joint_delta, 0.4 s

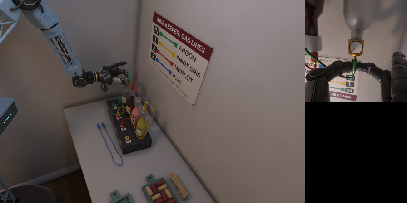R joints -67 52 -11 113 40 -69 -95, 633 587 292, 93 36 -6, -36 93 -3, 5, tips 0 -19 158, 30 105 172, 0 9 160, -30 94 176. Torso joints 601. Base. Camera 677 -432 942, 10 76 -64, 99 -3 12

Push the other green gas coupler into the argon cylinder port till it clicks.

R500508501497500496503495t500515492i500503498m500478486r500500500 B500500500
